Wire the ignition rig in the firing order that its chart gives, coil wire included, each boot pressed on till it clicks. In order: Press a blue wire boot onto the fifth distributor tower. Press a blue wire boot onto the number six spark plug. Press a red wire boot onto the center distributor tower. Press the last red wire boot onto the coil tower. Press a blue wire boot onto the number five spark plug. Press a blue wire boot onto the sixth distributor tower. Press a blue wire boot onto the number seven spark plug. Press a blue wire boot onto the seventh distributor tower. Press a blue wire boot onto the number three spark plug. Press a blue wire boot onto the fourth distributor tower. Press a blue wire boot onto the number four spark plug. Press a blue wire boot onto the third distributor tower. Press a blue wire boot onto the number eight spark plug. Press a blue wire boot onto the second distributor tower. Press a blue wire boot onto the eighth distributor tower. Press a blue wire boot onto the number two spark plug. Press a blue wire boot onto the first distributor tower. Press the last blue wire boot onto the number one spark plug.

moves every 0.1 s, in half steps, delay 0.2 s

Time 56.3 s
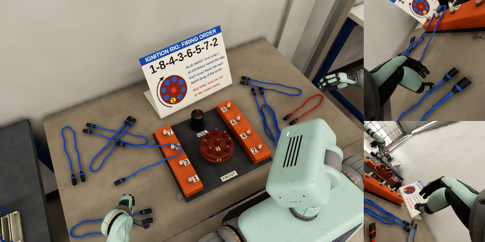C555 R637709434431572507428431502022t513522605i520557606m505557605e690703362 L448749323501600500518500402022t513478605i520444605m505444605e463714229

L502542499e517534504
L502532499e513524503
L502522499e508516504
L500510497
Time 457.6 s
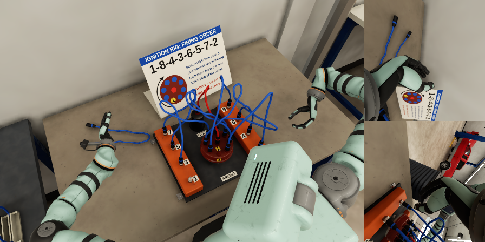C555 R604723402418554483530516406023t513522605i520557605m505557605e645656370 L424706400498459591519410460022t513478605i520443605m505443605e417676284

L515574518495452342500e523570528
L530572511495452345500e525564523
L542568504493454352500e525560518
L550558500493458357500e526558512
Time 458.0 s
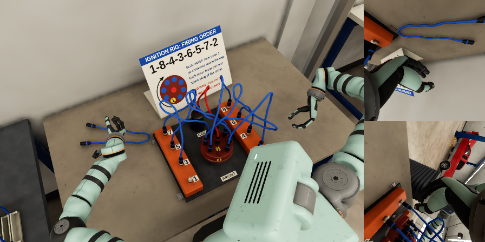C555 R604723402418554483530515406023t513522605i520557605m505557605e645656370 L425723404438506578434442452022t513478605i520443605m505443605e422691290

L552546500493460365500e528558508
L551534499493462373500e529554507
L546524498492466384500e527548504
L536514499492470397500e525544502
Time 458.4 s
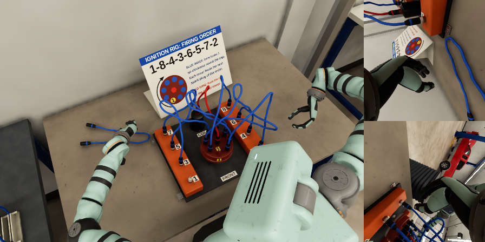C555 R604723402418554483530516406023t513522605i520557605m505557605e645656370 L436737404458570557431516429022t513478605i520443605m505443605e428704291

L527508498495474413500e524538501
L519502497496480433500e520530499
L513500497497486453500
L507500496498492473500
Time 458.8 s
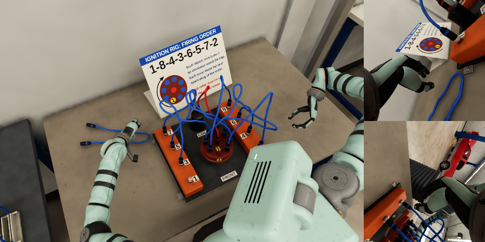C555 R604723402418554483530516406023t513522605i520557605m505557605e645656370 L444740404502587549470547417022t513478605i520443605m505443605e432712291

L502496496500496487500
L500496497
hold
hold
